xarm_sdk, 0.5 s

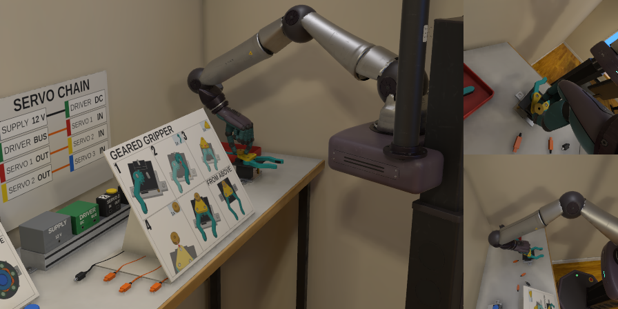R 587 34 84, 0 -1 -100, -81 -58 1, 10, tips 16 30 124, 15 65 126, 7 45 63, -10 43 56, -22 42 51. Base. Camera -795 1275 650, 72 -63 -30, -66 -75 -1
arm.set_servo_cartesian([586.9, 33.6, 84.1, 179.6, -0.2, -54.5])
arm.set_gripper_position(90)
arm.move_thumb(16.1, 29.6, 124.3)
arm.move_index(15.2, 64.7, 126.0)
arm.move_middle(6.6, 44.8, 63.0)
arm.move_ring(-9.9, 43.0, 56.2)
arm.move_little(-21.7, 41.6, 51.2)
base.move(0.0, 0.0, 0.0)

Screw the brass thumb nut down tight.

arm.set_servo_cartesian([586.7, 33.7, 83.8, 179.8, -0.1, -34.2])
arm.set_gripper_position(142)
arm.move_thumb(15.9, 24.9, 124.5)
arm.move_index(15.1, 69.5, 126.0)
arm.move_middle(6.5, 45.2, 63.2)
arm.move_ring(-9.8, 42.9, 55.5)
arm.move_little(-21.3, 41.6, 51.2)
base.move(0.0, 0.2, 0.0)
